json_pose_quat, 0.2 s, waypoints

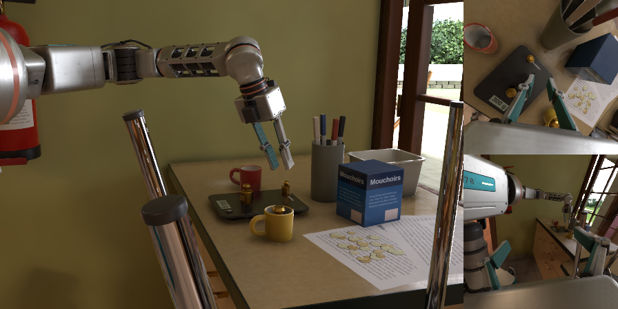R 467 -67 272, -39 92 -7, 85 39 37, 144. L 486 737 124, 25 26 -93, 96 -20 20, 32. Camera 970 -325 421, -49 84 -23, 86 50 0
{"right": {"position": [0.467, -0.067, 0.272], "rotation": [0.489, -0.281, -0.674, -0.476], "gripper": 0.144}, "left": {"position": [0.486, 0.737, 0.124], "rotation": [0.018, -0.752, -0.634, -0.183], "gripper": 0.032}}

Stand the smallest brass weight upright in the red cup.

{"left": {"position": [0.468, 0.780, 0.108], "rotation": [0.024, -0.705, -0.674, -0.219]}}
